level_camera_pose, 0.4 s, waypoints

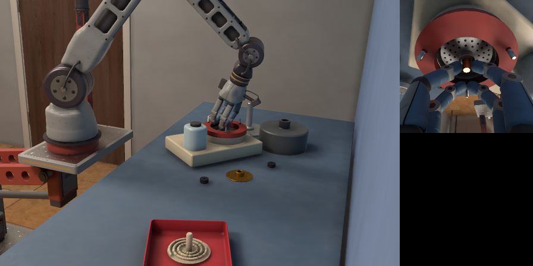R 84 459 1371, -30 94 17, -49 0 -87, 11, tips 18 -13 146, 18 15 146, -18 8 146, -18 -7 145. Camera 551, 1 34 94, 100 -4 0
R521615593470594517451500413011t500500500i500500500m500500500r500500500

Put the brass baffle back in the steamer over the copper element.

R521615593470594517451500413035t500488500i500512500m500516501r500483501
